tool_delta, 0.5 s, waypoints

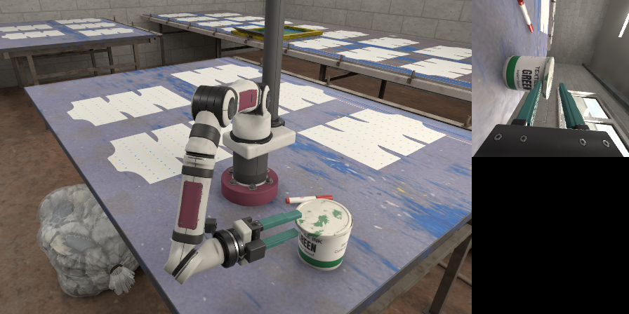R 124 461 564, 86 6 50, 5 -100 3, 36. Camera 583, 0 47 88, 100 -1 0

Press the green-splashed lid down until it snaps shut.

R494514504500500500500
